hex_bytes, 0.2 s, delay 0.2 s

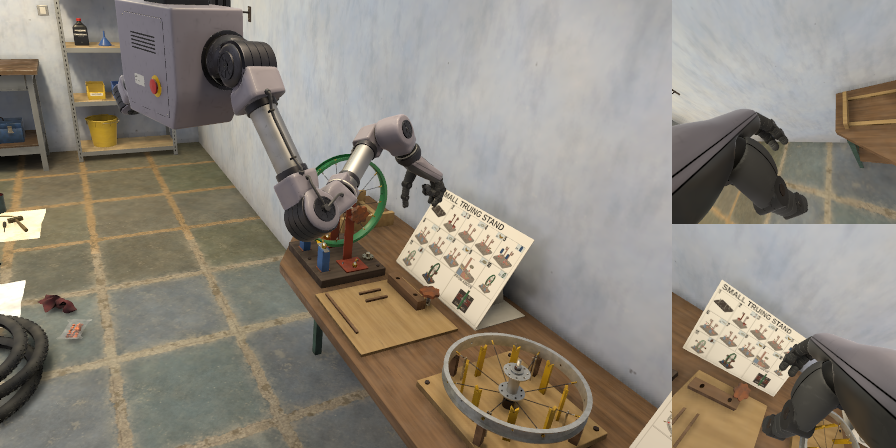R 251 509 1253, -1 100 0, 94 1 35, 64, tips 14 7 124, 24 86 125, 5 87 126, -11 40 66, -27 38 60. L -318 424 1870, 0 100 0, -43 0 -90, 72, tips 15 -3 124, 24 -90 125, 5 -91 125, -11 -40 66, -27 -38 59. Base. Camera 871, 3 42 90, 100 -6 0

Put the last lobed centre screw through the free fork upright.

80080080080080080052B8008008008008008008008008008008008008008008008008008008008008004098008008008008008008008008008008008008008008008355A367F
